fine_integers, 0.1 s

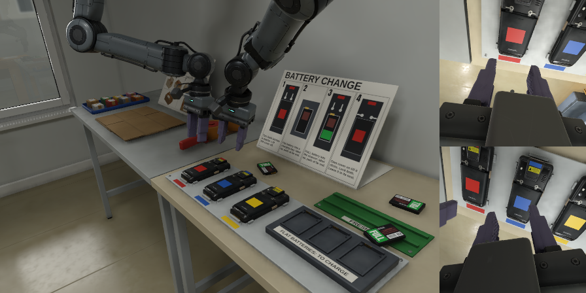R 218 -86 144, -9 25 -96, 57 -78 -25, 45. L 165 39 135, -19 -3 -98, 19 -98 0, 46. Base. Camera -134 -835 489, 36 84 -40, 90 -42 -8
21845,-8604,14411,-27372,-8825,159,4522,16516,3872,13532,30964,3009,-2956,4610,0,0,0

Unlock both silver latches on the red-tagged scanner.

24867,-5997,10830,-24159,-11779,789,522,18089,3997,9598,30628,2835,-4746,4610,-13,11,1
